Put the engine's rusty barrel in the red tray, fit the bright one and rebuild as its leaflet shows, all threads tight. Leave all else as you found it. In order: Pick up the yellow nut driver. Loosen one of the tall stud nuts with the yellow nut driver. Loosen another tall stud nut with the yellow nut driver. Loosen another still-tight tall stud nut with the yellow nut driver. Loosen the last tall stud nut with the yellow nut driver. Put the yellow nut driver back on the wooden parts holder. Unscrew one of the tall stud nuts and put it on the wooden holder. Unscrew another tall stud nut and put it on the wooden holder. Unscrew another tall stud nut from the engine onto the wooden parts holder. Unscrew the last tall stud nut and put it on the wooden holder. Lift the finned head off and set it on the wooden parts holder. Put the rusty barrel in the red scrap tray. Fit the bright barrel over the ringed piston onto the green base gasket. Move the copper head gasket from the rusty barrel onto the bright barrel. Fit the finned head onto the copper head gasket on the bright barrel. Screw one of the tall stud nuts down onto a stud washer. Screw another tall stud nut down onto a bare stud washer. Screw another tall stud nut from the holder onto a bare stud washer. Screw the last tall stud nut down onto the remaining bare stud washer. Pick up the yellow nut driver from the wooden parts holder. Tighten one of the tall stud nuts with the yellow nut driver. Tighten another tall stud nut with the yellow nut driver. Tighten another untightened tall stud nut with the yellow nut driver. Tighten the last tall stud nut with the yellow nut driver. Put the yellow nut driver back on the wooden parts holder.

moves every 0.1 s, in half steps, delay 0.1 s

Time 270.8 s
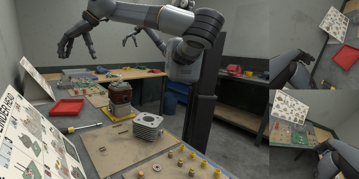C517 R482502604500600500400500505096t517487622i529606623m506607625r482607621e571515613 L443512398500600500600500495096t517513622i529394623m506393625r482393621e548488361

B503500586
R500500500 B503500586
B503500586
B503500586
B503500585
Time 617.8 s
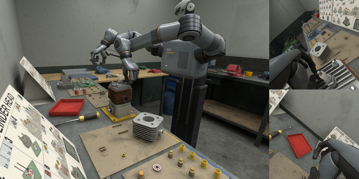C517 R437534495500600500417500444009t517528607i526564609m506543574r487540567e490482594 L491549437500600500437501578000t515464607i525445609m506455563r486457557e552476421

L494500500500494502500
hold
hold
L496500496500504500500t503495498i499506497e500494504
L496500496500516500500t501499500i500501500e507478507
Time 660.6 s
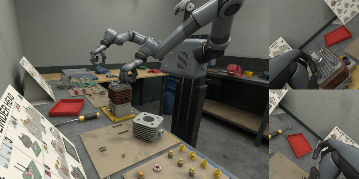C517 R436534495500600500417500444009t517528607i526564609m506543574r487540567e490482594 L489549435500600500585500553000t517465607i525445609m506456570r487460562e580456411

L504500504500386500500m500500497r500500497e421488567
L502500504500382498500
L500500504500382498500i499508495m500500497r500499498e421512567
L500500504500382498500
L498498504500380498500
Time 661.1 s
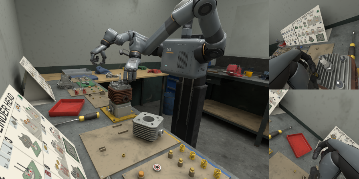C517 R436534496500600500417500444009t517528607i526564609m506543574r487540567e490482594 L491549436500600500496500600000t516466607i525446609m506456566r487459558e560458427

L496500504500386498500t503491496m500499498r500499499e442538547
L496500502500426500500
L496500500500472500500
L496500498500494500500
hold
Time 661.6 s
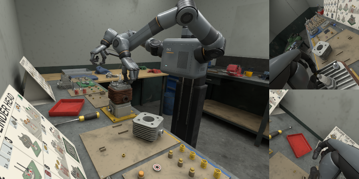C517 R436534495500600500417500444009t517528607i526564609m506543574r487540567e490482594 L491549437500600500435500576000t516466607i525446609m506455563r487458557e552463434

Lt503493497i500507496r500499499
L496500498500504500500t501497499i500503499r500499500
L498500496500514500500t500501500i500499500r500501500
L498500494500550502500t500502500r500501501e523474492
L500500494500592502500t500503500i500498500
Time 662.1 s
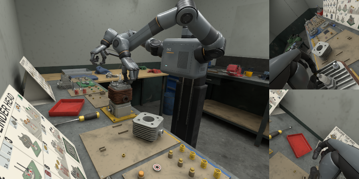C517 R436534495500600500417500444009t517528607i526564609m506543574r487540567e490482594 L490549437500600499438501578000t515466607i525445609m506455563r486458557e552463434

L500500494500614500500t500502500i500497500
L501500494500618500500t501504500i501494500m500500501r500500501e568464450
L500500496502618502500i500494500m500501505r500501504
L498500498502618502500t501502500m500500506r500501505e581486435
L498502498500620502500t501499500m500500506r500501506
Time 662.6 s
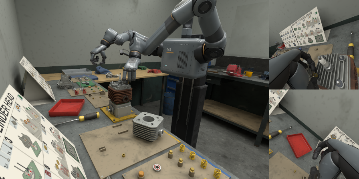C517 R436534495500600500417500444009t517528607i526564609m506543574r487540567e490482594 L490549435500600500542500591008t516471607i525438609m506456567r487459560e572453419

L498502498500614502500m500500506r500501505e579514433
L500502498500574502500m500501505
L500500498502528502500r500500502
hold
L498498500500500500500m500500501
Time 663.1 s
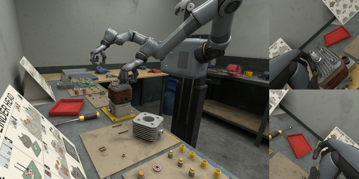C517 R436534495500600500417500444009t517528607i526564609m506543574r487540567e490482594 L490549435500600500589500545007t517470607i525437609m506456574r487460566e583455410

hold
Lt501499501i500503500
Lt501496501i500505500
Lt500496500i499505500
L498500500t500496500i500505500
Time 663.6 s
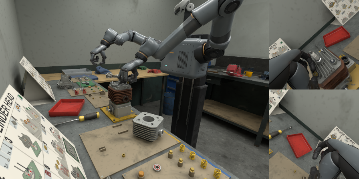C517 R436534495500600500417500444009t517528607i526564609m506543574r487540567e490482594 L489549435500600500589500545003t518468608i525441609m506456575r487460566e583455410

Lt500497500i500505500
L500500500500498500500t500502500i500501500
Lt501499498i500502498m500500499
Lt501495497i500505496m500500497r500500497
L500500500500498500500t501496498
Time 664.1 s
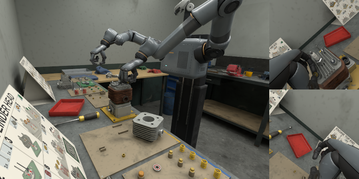C517 R436534495500600500417500444009t517528607i526564609m506543574r487540567e490482594 L489549435500600500589500546000t517466607i525444609m506456574r487460566e583455410

Li500504499m500500497r500500497
L502500502500492500500m500500497r500500497
L502500502500452500500i500504498m500500497r500500497
L504500502502408500500t501495498i500505497m500500497r500500497e438484553
L502500506500386500500t501494498i499506497m500500497r500500497
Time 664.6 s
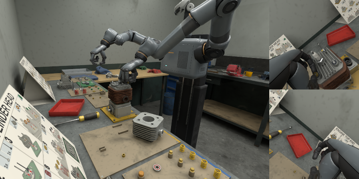C517 R436534495500600500417500444009t517528607i526564609m506543574r487540567e490482594 L490549435500600501575500567000t517466607i525445609m506456569r487460561e576454415

L501498508498380498500t502493497m500500497e418502573
L501498508500380498500t503493497i500505497m500500497r500499498e419516569
R498500500 L497498508500382498500t503492496i499506496m500500497e425528560
L495498508500382498500m500499498r500499499e430540550
L493498507500386498500t504491497i499508496r500499499e441546539
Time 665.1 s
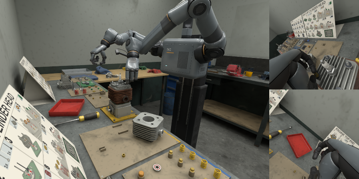C517 R437534495500600500417500444009t517528607i526564609m506543574r487540567e490482594 L491549436500600500474500596000t514464607i525447608m506456565r487459558e557459431

L492500505500426498500m500499499r500499499
L492500503500472500500t505492497r500499499
L494502500500494500500
hold
L498502500
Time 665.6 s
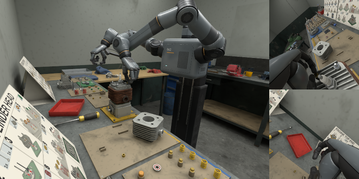C517 R437534495500600500417500444009t517528607i526564609m506543574r487540567e491482594 L491548437500600500435500576000t514462606i525447609m506455563r486457557e552463434

hold
hold
Lt504495499i499510495
hold
L492502501500504500500t503499500i499506496m500500501r500500501
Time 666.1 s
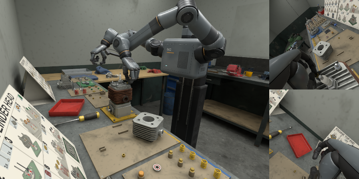C517 R437534495500600500417500444009t517528607i526564609m506543574r487540567e490482594 L491548437500600500435500576000t515458605i524448609m506455563r486457556e553462434

L490502501500508500500t503505501i500498498m500501505r500501505
L490504499500542502500t502511503i501491499m500501510r500502508
L490502495500586502500t502513504i501490501m500501509r500500507
L491502493500612500500t503513504i501492501m500500506r500501505e553460465
L493502493500618500500r500501503e565462456
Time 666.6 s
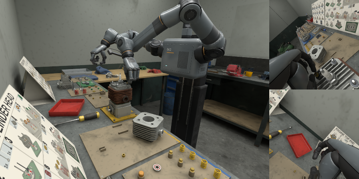C517 R436534496500600500417500444009t517528607i526564609m506543574r487540567e491482594 L490548436499600500473500596003t516468608i525439609m506456573r487459564e559457429

L500502496500620500500t501501500e574472444
L502500498500620502500
L500500498502620502500e584500429
R500500498 L498502498502618500500
L498500498500584502500
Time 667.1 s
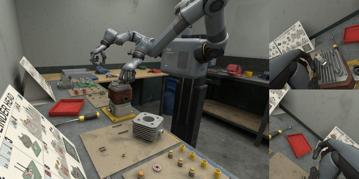C517 R436534496500600500417500444009t517528607i526564609m506543574r487540567e491482594 L489549435500600500566500575007t518471608i525437609m506456574r487460567e575454416

L500500498500536502500
L500500502500510502500
R500500504
hold
Lt500498499i500501500
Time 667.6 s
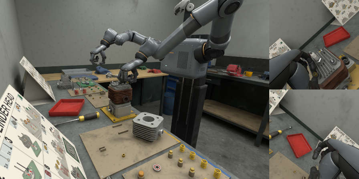C517 R436534496500600500417500444009t517528607i526564609m506543574r487540567e490482594 L489549435499600500589501545007t518470608i525437609m506456574r487460567e583456410

L500500498t500494499i500505500
R500500500 Lt500495500
Li500505500
Lt500503500i500505500
L500500500500498500500i500505500
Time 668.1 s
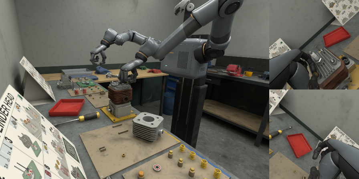C517 R436534495500600500417500444009t517528607i526564609m506543574r487540567e490482594 L489549435499600500589501545001t517467608i525443609m506456574r487460567e583456410

Lt500499499i500501499
Lt501494498i500503497m500500498r500500498
Lt501492497i500505496m500500497r500500497
L502500500500498500500t501495498i500504498m500500497
L500500500500494500500t500497499m500500497r500500497e495494508
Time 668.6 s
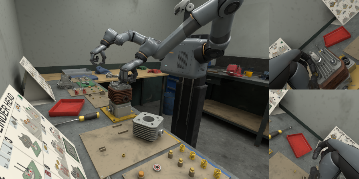C517 R436534495500600500417500444009t517528607i526564609m506543574r487540567e490482594 L489549435499600500589501546000t517466607i525444608m506456572r487460564e583456410

L502500502500460500500m500500497r500500497e474486526
L502500502502416500500m500500497r500500497
L502500504500390498500t501496499m500500497r500500497e423488565
L502498506500382498500t502495498i500504498m500500497r500500497
L502498506498380498500t502494498m500500497e419512569
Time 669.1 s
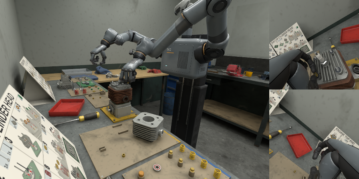C517 R436534495500600500417500444009t517528607i526564609m506543574r487540567e490482594 L490549435499600501543500590000t516466607i525445608m506456568r487460560e569454422

L500500506500380498500t503493497i500506497m500500497r500499498
L498500504500380498500t503492496
L496500504500382498500i499507496m500499498r500499499e437544543
L496500504500418498500r500499499
L496500500500464498500t503492496r500499499
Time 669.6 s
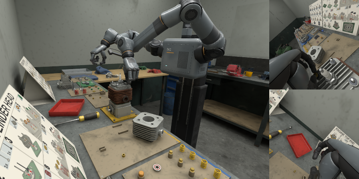C517 R436534496500600500417500444009t517528607i526564609m506543574r487540567e490482594 L491549437500600500447500585000t516466607i525445608m506456564r487459557e554461433

Lr500499499
hold
Lt503493497
L496500498500504500500t501497498i500503498
L496500498500508502500t500501500i500499500
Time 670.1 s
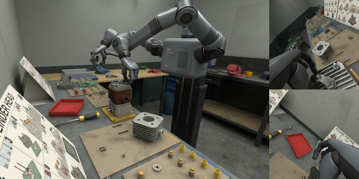C517 R436534496500600500417500444009t517528607i526564609m506543574r487540567e490482594 L491549437501600500435501576000t516466607i525445609m506455563r486458556e552463434

L498500496500542502500
L498500494500586500500t500503500i500498500
L501500494500610500500t500503500i500497500e555458467
L504500496500618502500t500504500i500496500
L502500496500620502500t500504500
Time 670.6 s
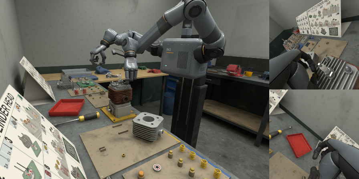C517 R436534496500600500417500444009t517528607i526564609m506543574r487540567e490482594 L490549436500600500506500600005t516469607i525441609m506455563r486458556e563455427

L498500496500618502500t500502500i500497500m500500501r500501501e579486437
L496502496500618502500t501499501i500497500m500501505r500501505
L496500498502618500500m500502507r500500506e581512431
L500500498500584500500m500501508r500500506
L502500498500536502500m500500506r500501505
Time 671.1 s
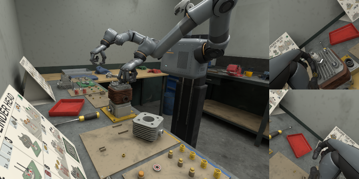C517 R436534495500600500417500444009t517528607i526564609m506543574r487540567e490482594 L489549435501600499588500548006t517470608i525438609m506457570r487458562e582455411

Lm500499504r500501504
Lr500501503
Lm500500501
Lm500500501
Lt501497500i500504500
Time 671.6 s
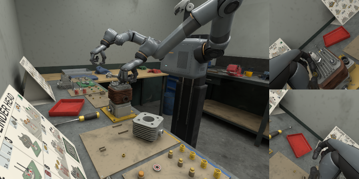C517 R436534496500600500417500444009t517528607i526564609m506543574r487540567e490482594 L489549435500600500589500545006t517470608i525438609m506456574r487460567e583456410

Lt501495500i500505500
L498500500
Lt500497500i500505500
Lt500502500i500505500
Lt500501499i500501500
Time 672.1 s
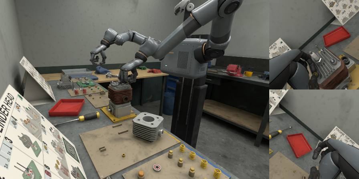C517 R436534496500600500417500444009t517528607i526564609m506543574r487540567e490482594 L489549435500600500589500545000t517466608i525444609m506456575r487460567e583456410

Lt501497498i500502498m500500499r500500499
L502500500500498500500t501494497i500503497m500500497r500500497
Lt501496498i500502498
L500500500500496500500t501496499i500503499m500500497r500500497
L500500502500482500500m500500497r500500497
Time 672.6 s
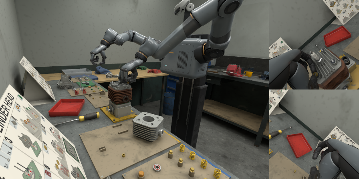C517 R436534495500600500417500444009t517528607i526564609m506543574r487540567e490482594 L489549435500600500589500546000t517466607i525444608m506456572r487460564e583456410

L502500502500438500500m500500497r500500497e461486535
L502500504500400500500t501495498i500504498m500500497r500500497
L500498506500384500500t501494498i499505498m500500497r500500497e420492571
L501498508500380498500t502493497i500505497m500500497
L499498508500380498500t504492497m500500497r500499498e421518567
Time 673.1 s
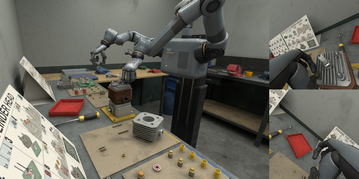C517 R436534496500600500417500444009t517528607i526564609m506543574r487540567e490482594 L490549435499600501522500598000t515465607i525446608m506456567r487460559e567454424

L497500506500382498500t504492496i499506496m500500497e427530558
L495500506498382498500r500499499
L494500504500396498500t505490496i499508496m500499498r500499499
L492500503500440498500r500499499
Lt504491496r500499499
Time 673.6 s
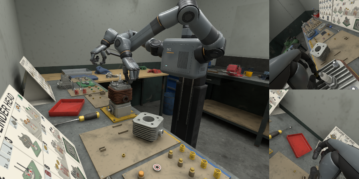C517 R436534496500600500417500444009t517528607i526564609m506543574r487540567e490482594 L491548437500600500436500576000t514463607i525446609m506455563r487458557e552463434

L494500499
hold
L498502500
L498502500500500500500
hold
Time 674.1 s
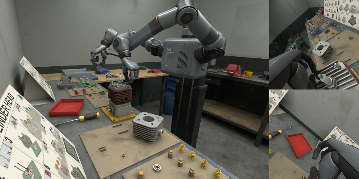C517 R436534495500600500417500444009t517528607i526564609m506543574r487540567e490482594 L491548437500600499435501576000t514462606i525446609m506455563r486457557e552463434

hold
L494500499500504500500t504494497
L492500497500516502500t504497498i500504497m500501503r500501502
L494502495500554502500t503503500i500497499m500502507r500501505
L493502493500594502500t503508501i501492500m500500507r500503507
L493500491500616500500t503508502i501491501m500501508r500502507e559460461
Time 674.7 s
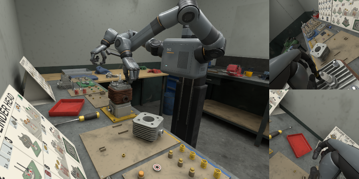C517 R437534496500600500417500444009t517528607i526564609m506543574r487540567e490482594 L491548437500600499458501591000t515464606i525444608m506457568r487459560e557459430

L495502492500620500500t503506501m500500506r500501505e568464452
L500500496502620500500t502504500i500498500e575476442
L500500498502620500500
L500500498500618502500t500499500e584506429
L498502498500610502500t499498500r500500501
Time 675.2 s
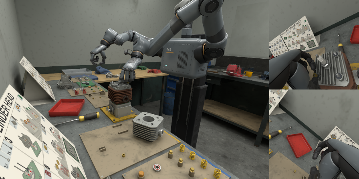C517 R436534496500600500417500444009t517528607i526564609m506543574r487540567e491482594 L489549435500600500563500578009t518472607i525437609m506456575r487460566e577454415

L500502498500570502500
L500502498502526502500
hold
hold
L500498502500500500500
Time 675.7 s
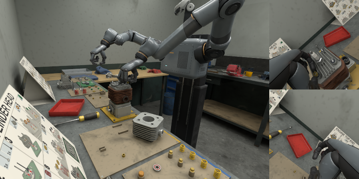C517 R436534495500600500417500444009t517528607i526564609m506543574r487540567e490482594 L489549435500600500589500545007t517470607i525437609m506456575r487460567e583457409

hold
Lt500497500i500505500
hold
L500500500t500497500i500505500
Lt500497500i500505500
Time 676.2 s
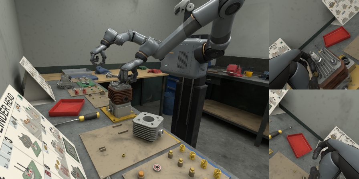C517 R436534495500600500417500444009t517528607i526564609m506543574r487540567e490482594 L489549435500600500589500545003t517468608i525441609m506456575r487460567e583457409

Li500505500
L500500500500498500500t500501500i500501500
Lt500498498i500502498m500500499r500500499
Lt501494497i500505496m500500497r500500497
L502500500500498500500t501492496i499508495
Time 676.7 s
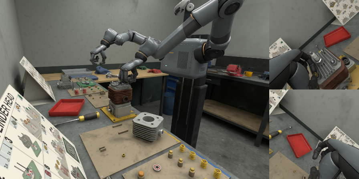C517 R436534495500600500417500444009t517528607i526564609m506543574r487540567e490482594 L489549435500600500589500546000t517467607i525444609m506456575r487460567e583457409

L502500500500496500500m500500497r500500497
L502500500500470500500t501494498i499506497m500500497r500500497e480490520
L504500500500424500500t501497499i499504498m500500497r500500497
L504500502500392500500m500500497r500500497e427486562
L502500506500382498500t502495498i500505498m500500497r500500497
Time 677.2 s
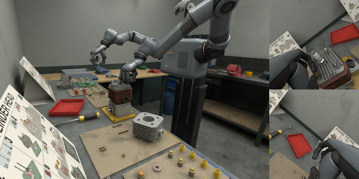C517 R436534495500600500417500444009t517528607i526564609m506543574r487540567e490482594 L490549435499600501565500576000t516466607i525445608m506456569r487460561e574454417

L500500506500382498500t502494498m500500497e417508569
L499500508500382498500t503493497i499505497m500500497r500499498
L497498506500380498500t504492497i500505497m500500497r500499498
L495500506500380498500t505492496i500506496m500499498e436542548
L492500505500408498500t504492496m500499498r500499499
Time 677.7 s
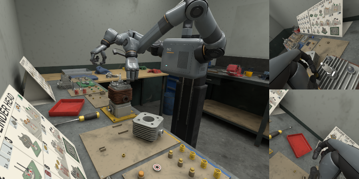C517 R437534496500600500417500444009t517528607i526564609m506543574r487540567e490482594 L491549436500600500460500592000t515465607i525447608m506456565r487459558e555461432

L492500501500456498500t504491496i499508496
Lr500498499
hold
hold
L498502500500500500500
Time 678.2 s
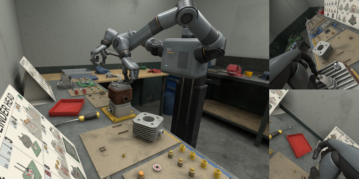C517 R437534495500600500417500444009t517528607i526564609m506543574r487540567e490482594 L491548437501600500435501576000t514464607i525447608m506455563r486457556e552463434

hold
hold
hold
L494500499500504500500t504494497i499507496m500500501
L492500497500516502500t504498499i500502498m500501504r500502503
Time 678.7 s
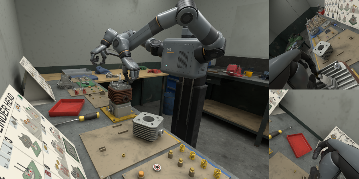C517 R436534495500600500417500444009t517528607i526564609m506543574r487540567e490482594 L491548437501600499435501576000t514463607i525447608m506455563r486457556e552463434

L492500495500556502500t503504500i500494500m500502508r500500506
L491500493500596502500t503507501i501491500m500500506r500502508
L493502493500616502500t503507501i501491501m500500506r500501506e559460459
L497502492502618500500t502505501i501495501m500499505r500501504e568464452
L500500496502620500500i500499500m500500504r500501503e577476441
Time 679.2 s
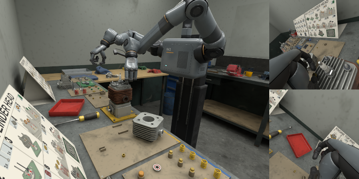C517 R436534496500600500417500444009t517528607i526564609m506543574r487540567e491482594 L489549435500600500512500599007t518470608i525437609m506456573r487459565e564455425

L500500498500620502500t499500500
L500500498500620502500t499499500e584504429
L498500498502612502500
L498502498502570502500
L500500498500526502500
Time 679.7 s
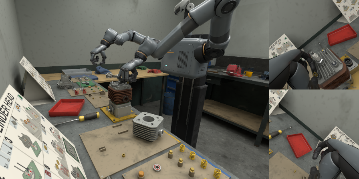C517 R436534495500600500417500444009t517528607i526564609m506543574r487540567e490482594 L489549435500600500588500547007t517470608i525437609m506456575r487460567e582456410

hold
hold
hold
hold
L502502498t500496500i500504500
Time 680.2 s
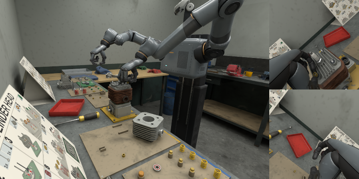C517 R436534495500600500417500444009t517528607i526564609m506543574r487540567e490482594 L489549435499600500589501545007t517470608i525437609m506456575r487460567e583456409

hold
Li500505501
Lt500497499i499505500
L500500502502498498500t500497500i499505500
Lt500502500i500501500
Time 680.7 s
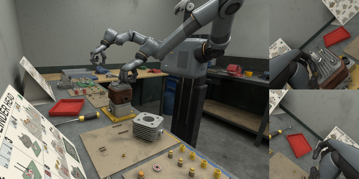C517 R436534495500600500417500444009t517528607i526564609m506543574r487540567e490482594 L489549435500600500589500546000t517466608i525444609m506456575r487460567e583456409

Lt501500499i500502498m500500499r500500499
Lt501496497i499505496m500500497r500500497
L502500500498498500500
L502498500498488500500t501498499i500503499m500500497r500500497
L502498502500446500500m500500497r500500497e466486531
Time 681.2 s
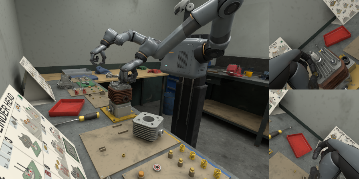C517 R436534495500600500417500444009t517528607i526564609m506543574r487540567e490482594 L489549435500600500587500549000t517466607i525444608m506456572r487460564e582456410

L504498502502404500500m500500497r500500497
L504498504500386500500t501496499i500504498m500500497r500500497e423490567
L502498506498382500500t501495498i500504498m500500497r500500497
L500498506498380498500t502494498i500504498m500500497e419514567
L499500506500380498500t503493497i500504498m500500497r500499498
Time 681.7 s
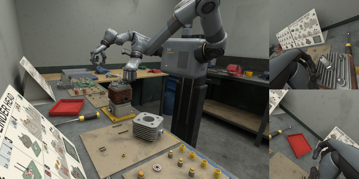C517 R436534496500600500417500444009t517528607i526564609m506543574r487540567e490482594 L491549435499600501504499600000t515466607i525446608m506456567r487460559e564455425

L497500506500380498500i500504498m500500497r500499498
L494500504500390498500t504492497i500505498m500499498e443542541
L494500502500432498500m500499498r500499499
L494500500500474498500t504493497
Li499506497r500499499
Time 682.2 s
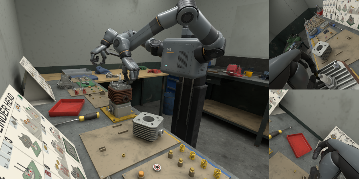C517 R436534496500600500417500444009t517528607i526564609m506543574r487540567e490482594 L491548437500600500435500576000t515464607i525446609m506455563r487458557e552463433

hold
L498500500
hold
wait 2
L500500500
hold
